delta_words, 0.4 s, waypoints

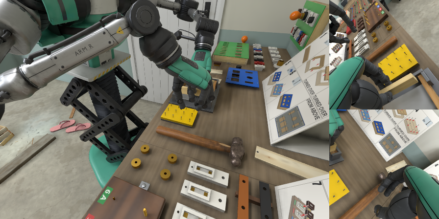R 62 242 325, 0 100 0, 100 0 0, 24, tips 15 27 125, 24 67 126, 6 66 125, -10 40 66, -21 39 60. L 103 309 512, 4 100 -4, 36 3 93, 5, tips 15 -35 124, 24 -54 126, 6 -55 125, -10 -42 56, -22 -41 51. Base. Camera 1185, -1 62 78, 100 2 0

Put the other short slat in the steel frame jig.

R right 0 open 1t500500500i500500500r500500500l501500500 L left 1 down 9 tipnear 1 ccw 1 close 5t502480492i497512495m499510495r500500500l501500501 B500500500
